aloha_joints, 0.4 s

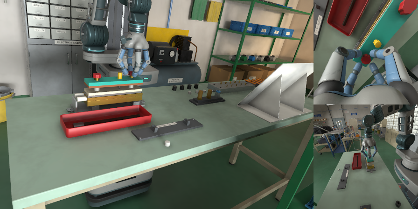R joints 91 -103 8 106 0 66 -161, 395 -97 151, 0 0 -100, -99 14 0, 39, tips 0 -29 157, 29 0 157, 0 29 157, -29 0 158. Torso joints 529. Base. Camera 1212 -486 404, -77 50 -40, 49 86 14
[1.590, -1.791, 0.131, 1.857, -0.004, 1.156, -2.802, 0.24, 0.000, -0.029, 0.157, 0.029, 0.000, 0.157, 0.000, 0.029, 0.157, -0.029, 0.000, 0.158, 0.529, 0.000, 0.000, 0.000]

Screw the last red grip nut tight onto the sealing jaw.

[1.591, -1.792, 0.132, 1.857, -0.003, 1.156, -2.781, 0.13, 0.000, -0.021, 0.157, 0.019, 0.000, 0.157, 0.000, 0.019, 0.157, -0.021, 0.000, 0.158, 0.529, 0.000, 0.000, 0.000]
